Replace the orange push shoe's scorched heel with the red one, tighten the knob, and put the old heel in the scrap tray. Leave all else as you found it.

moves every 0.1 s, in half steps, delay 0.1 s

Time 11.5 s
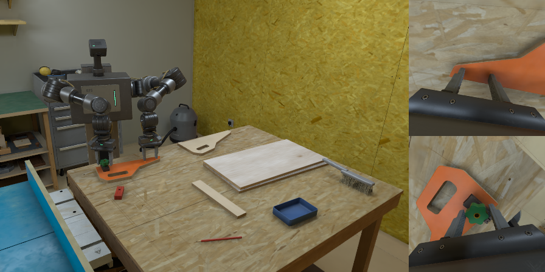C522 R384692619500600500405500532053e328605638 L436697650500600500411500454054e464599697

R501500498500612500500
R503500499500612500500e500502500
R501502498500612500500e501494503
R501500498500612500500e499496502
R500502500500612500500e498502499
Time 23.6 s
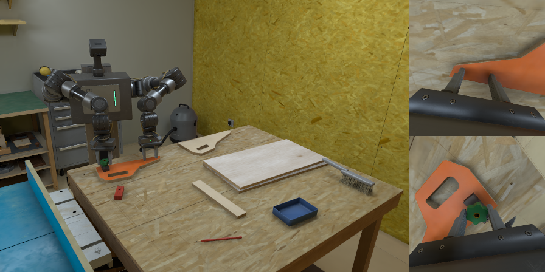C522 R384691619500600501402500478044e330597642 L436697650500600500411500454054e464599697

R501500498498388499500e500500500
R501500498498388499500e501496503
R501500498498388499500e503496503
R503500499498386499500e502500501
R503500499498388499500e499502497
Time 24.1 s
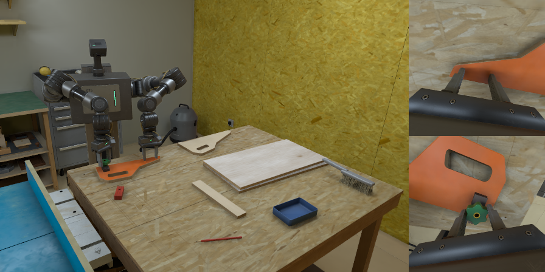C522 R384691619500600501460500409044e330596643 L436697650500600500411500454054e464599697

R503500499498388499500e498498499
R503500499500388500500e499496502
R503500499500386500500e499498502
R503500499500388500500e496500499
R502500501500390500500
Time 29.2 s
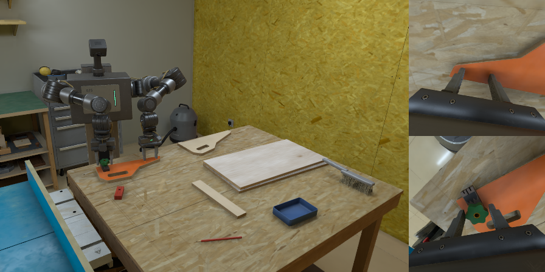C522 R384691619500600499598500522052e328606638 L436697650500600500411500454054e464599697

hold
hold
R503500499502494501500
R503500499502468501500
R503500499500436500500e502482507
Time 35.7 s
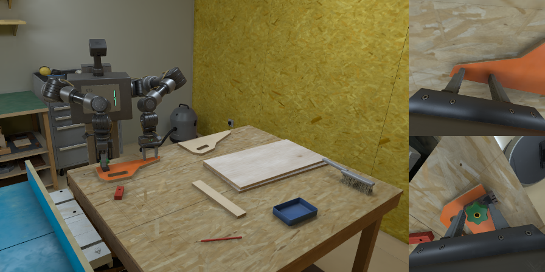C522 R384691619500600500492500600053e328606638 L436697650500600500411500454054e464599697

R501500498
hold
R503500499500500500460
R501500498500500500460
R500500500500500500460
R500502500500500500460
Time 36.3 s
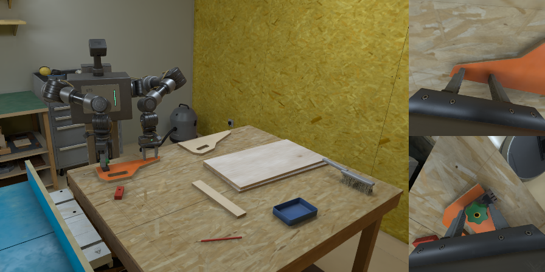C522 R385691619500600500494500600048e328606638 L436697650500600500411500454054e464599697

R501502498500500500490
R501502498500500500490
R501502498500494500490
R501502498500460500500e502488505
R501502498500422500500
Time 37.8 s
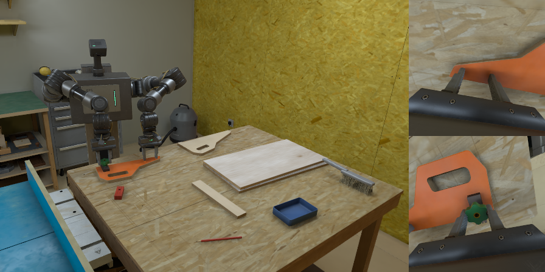C522 R384690619500600500415500447041e330596643 L436697650500600500411500454054e464599697

R501502498500388500500e502500501
R503500499500388500500e502500501
R503500499500388500500e502500501
R501502498500388500500e500500500
R501502498500388500500e500500500
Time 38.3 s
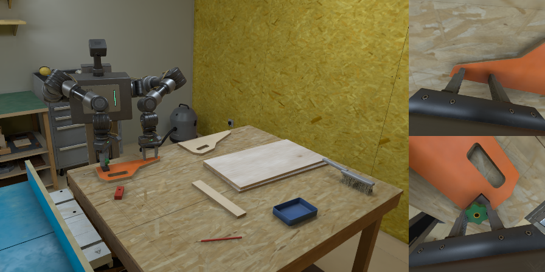C522 R384690619500600500502500400041e330596643 L436697650500600500411500454054e464599697

R501500498500388500500e500500500
R503500499500388500500e500500500
R503500499500386500500
R503500499500388500500e505486510
R502500501500396500500
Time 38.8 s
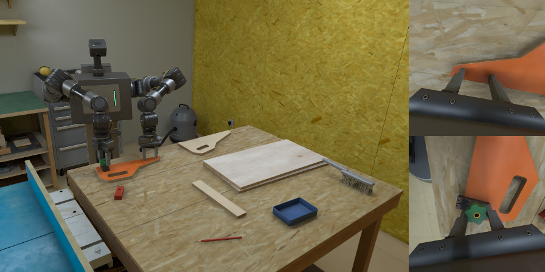C522 R384690619500600500593500462041e331594644 L436697650500600500411500454054e464599697

R501498498500436500500
R501494498500476500500
R502496501
hold
R501500498
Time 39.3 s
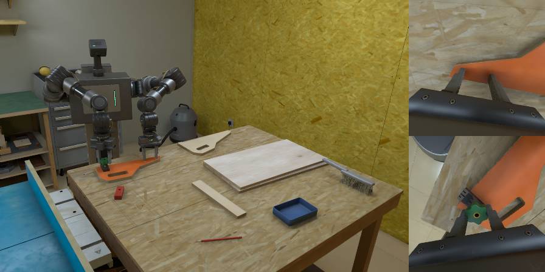C522 R384689619500600500600500490041e331592645 L436697650500600500411500454054e464599697

R501500498
R501498498
R500488500
R499474497500506500500
R487468489500530500500
R473472480500556500500
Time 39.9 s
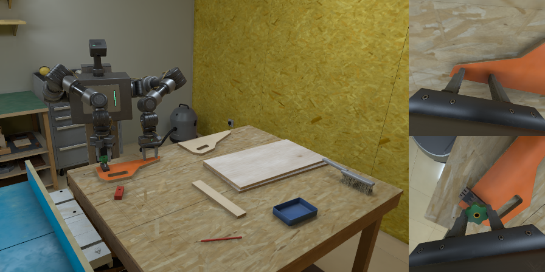C522 R384685619500600500599500486041e331590646 L436697650500600500411500454054e464599697

R455492470502576501500
R445512462502584501500
R442526459500588500500
R444528460500586500500
R452528467500576500500
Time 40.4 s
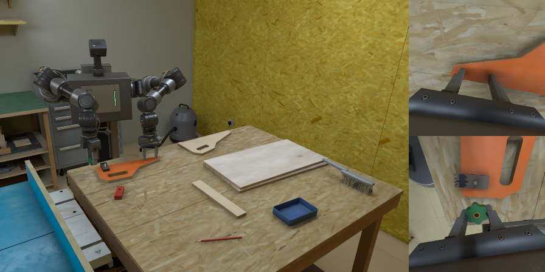C522 R369687609500600500557500418041e317595637 L436697650500600500411500454054e464599697

R462532474500562500500
R479546487499536502500
R494558494499514502500
R501548498
R503528499
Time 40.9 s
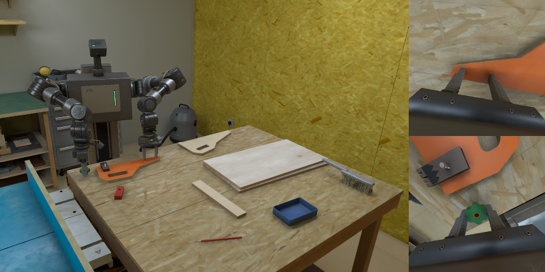C522 R364698606499600500530500405041e314602633 L436697650500600500411500454054e464599697

R502512501
hold
R501502498
hold
hold
hold
R501502498
R501504498
hold
hold
R501502498
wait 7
R501502498500500500513
hold
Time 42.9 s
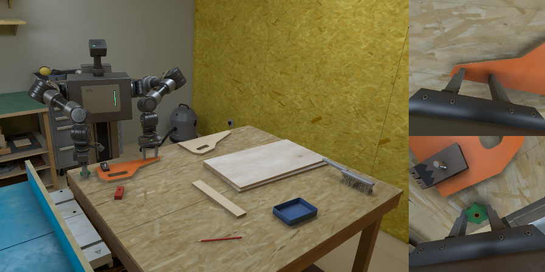C522 R364700606500600500530500405041e314605633 L436697650500600500411500454054e464599697

hold
hold
R500494500 L501508503
R500474500 L501500503
R500450500500504500500 L500484500498500499500
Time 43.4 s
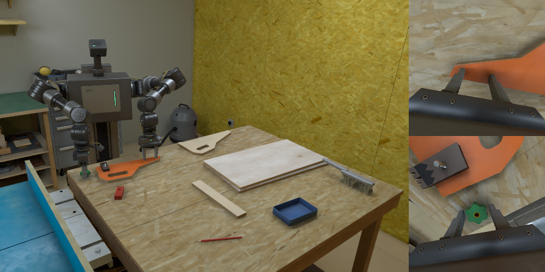C522 R364698605500600500530500405054e313603633 L436697650500600500411500454054e464599697

R497432501500522500500 L495450496491500495500
R490420505500542500500 L483424488482500490500
R480410508500558500500 L458422473473500487500
R470410509500568500500 L435438461471500486500
R447430514500574500500e440450509 L419468451472500484500e426468468
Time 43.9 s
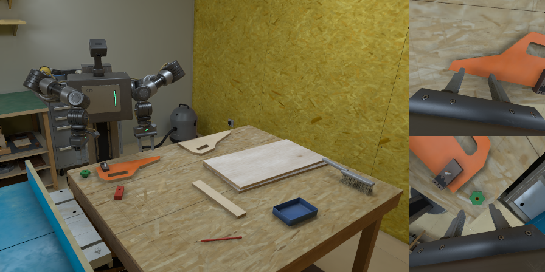C522 R361678607500600500496500400054e309594635 L430682646508599485411500454054e462590700

R425452521500576500500e415456507 L409490446474500485500
R409474526500572500500e403468505 L402498446475500487500
R404494528500566500500e399482504 L402496447475500487500
R411512527500560500500e407500500 L406496449473502487500
R425524523502554501500e421514496 L407498449473502487500
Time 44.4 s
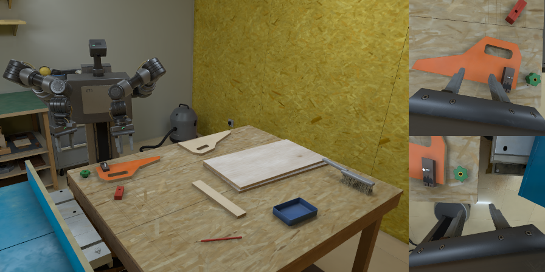C522 R337671613500600499432500427054e282585637 L403679631521589459411500454054e432586687

R448526516502540501500 L411508451475500487500
R470522509502524501500 L421516454477500488500
R488516504500512500500 L442522465480500491500
R497510501 L469524481487500495500
L487518494492500497500
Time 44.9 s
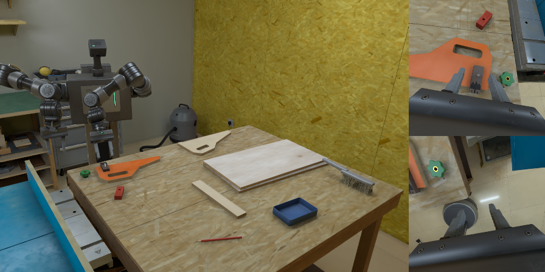C522 R329676616500600500418500443054e274589636 L384683620529577444411500454054e408593680

L498510499
hold
hold
hold
hold
hold
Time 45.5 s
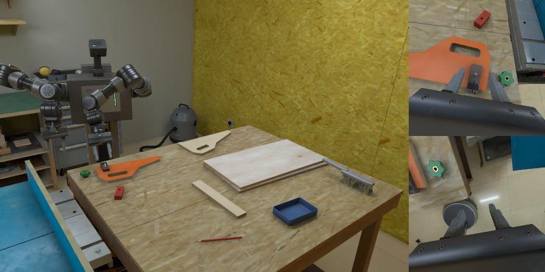C522 R329676616500600500418500443054e274589636 L384685620530576443411500454054e406594679

R501498503
hold
R501498503
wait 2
L501512498
L501526498
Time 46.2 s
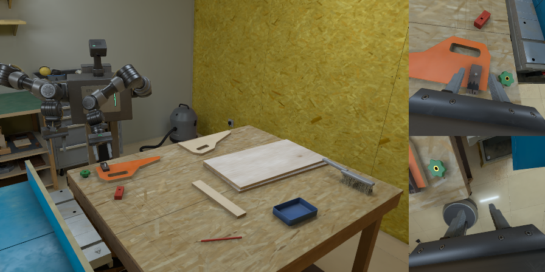C522 R330676616500600500418500443054e274588636 L384685620530576443411500454054e406594679

L501538498e503536486
L500544500e510546484
L500536500e508538488
L502524501
L500510500
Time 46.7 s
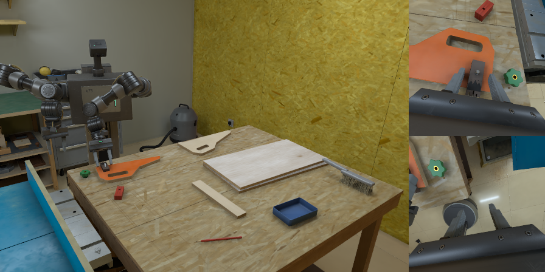C522 R330676616500600500418500443054e274589636 L384694620529577443411500454054e407603676

hold
hold
hold
L502500501500500500460
L502500501500500500460
L500500500500500500460
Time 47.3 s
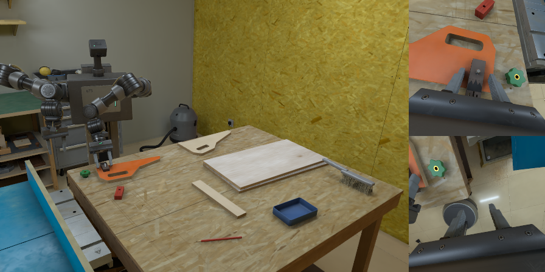C522 R330676616500600500418500443054e274588636 L384695620530576443411500454054e407604676

L499500502500500500460
hold
L500500500
R500500500 L500492500
L500476500
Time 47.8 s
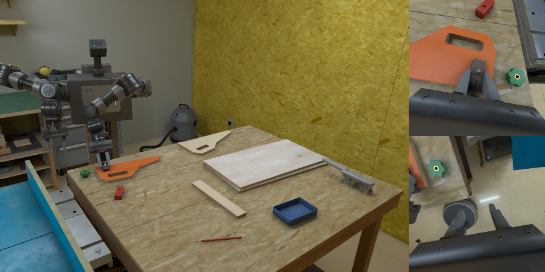C522 R330676616500600500418500443054e274588636 L384695620530576443411500454030e407604676

L500458500
L500444500
L497444501502516501500
L494452500506546502500
L492458497506566502500
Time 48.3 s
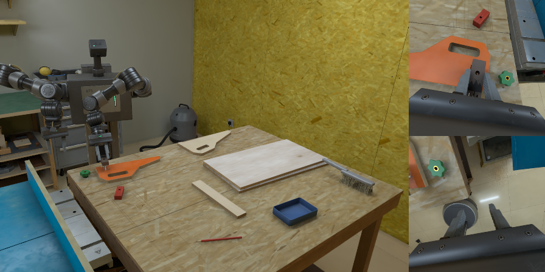C522 R329676616500600500418500443054e274589636 L384684620527577442409500458030e411596678

L491460497501576503500e617470534
L490462499497568503500
L491472501495548502500
L494484500496528501500
hold
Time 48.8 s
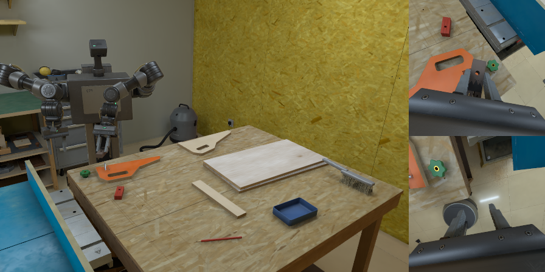C522 R330676616500600500418500443054e274589636 L381674620491577437401499514030e436590686

hold
L500500500500500500500
hold
B503500504
B510500517
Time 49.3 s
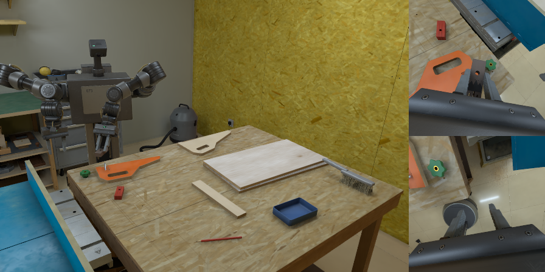C522 R330676616500600500418500443054e274589636 L381674619488577437402500519030e438590687

B520501535
R508502496 L508504496 B530501551
B536502560
B538502564
R502500501 L501498503 B536502562
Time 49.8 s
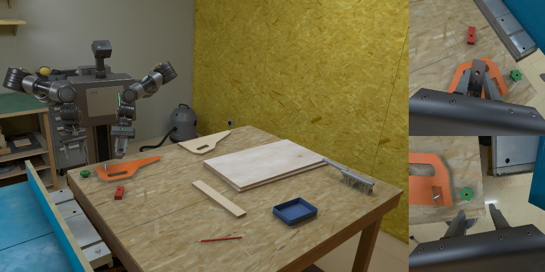C522 R360676603500600500429500430054e297588617 L410674615498577436400500502030e453590690

B531502552
B523501539
R495498502 B511501519
L491498501
R489496502
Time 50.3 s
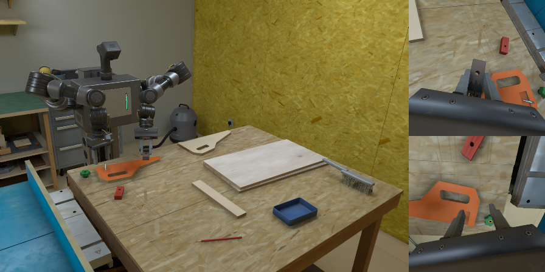C522 R388676596500600500439500420054e328589599 L436674615507577436401499488030e469590697

hold
hold
hold
hold
hold
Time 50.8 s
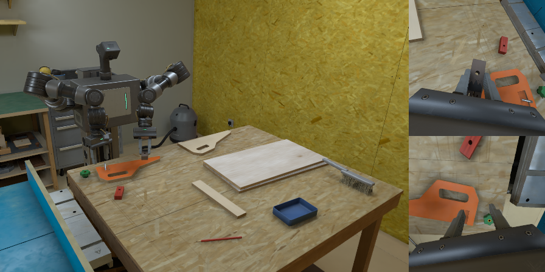C522 R387676597500600500439500421054e327589599 L435674616507577436401500488030e469590697

R498500499500502500500 B500500500
R510502491500508500500
R524508481500518500500
R541514461500534500500
R557518444500548500500
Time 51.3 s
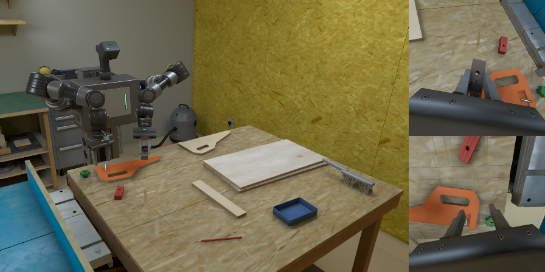C522 R390677594500600500432500427054e330590599 L435674616508577436401500488030e469590697

R569522433500558500500
R573526428500564500500
R570532431498564499500
R564536437498558499500
R545532454498544499500
